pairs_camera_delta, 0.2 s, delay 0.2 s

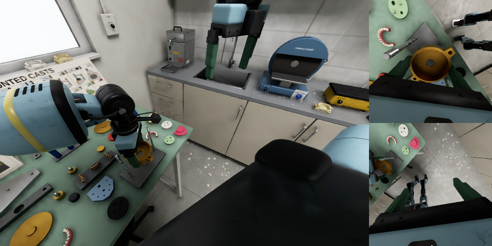R 113 -144 322, 0 72 69, 86 -35 37, 110. L -163 101 437, 0 72 69, 12 69 -72, 91. Base. Head -31 44. Camera 1354, 0 -72 -69

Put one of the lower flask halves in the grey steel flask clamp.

R: position x=+0 y=+0 z=+0 | L: position x=+1 y=+25 z=+25 rotation rx=+0.5 ry=+0.0 rz=-0.7 grip=-9 | base forward=+0 left=+0 turn_left=+0.0
